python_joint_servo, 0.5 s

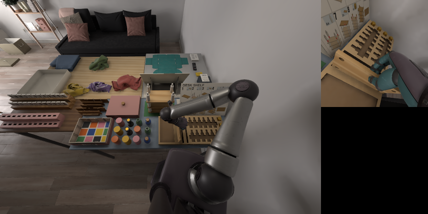R joints 3 68 63 121 94 -91 0, 345 170 134, 2 5 -100, 39 -92 -4, 4, tips 16 37 124, 23 55 125, 6 56 125, -10 40 58, -21 38 54. Torso joints 797. Camera 7 181 868, 49 20 -84, 38 -92 0
arm.servo_j([0.047, 1.194, 1.092, 2.112, 1.632, -1.583, -0.005])
arm.gripper.move(0.004)
arm.move_thumb(0.016, 0.037, 0.124)
arm.move_index(0.023, 0.055, 0.125)
arm.move_middle(0.006, 0.056, 0.125)
arm.move_ring(-0.010, 0.040, 0.058)
arm.move_little(-0.021, 0.038, 0.054)
torso.move(0.797)

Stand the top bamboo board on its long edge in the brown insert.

arm.servo_j([0.034, 1.228, 1.060, 2.071, 1.625, -1.574, -0.032])
arm.gripper.move(0.000)
arm.move_thumb(0.020, 0.076, 0.102)
arm.move_index(0.019, 0.036, 0.115)
arm.move_middle(0.005, 0.036, 0.114)
arm.move_little(-0.020, 0.038, 0.054)
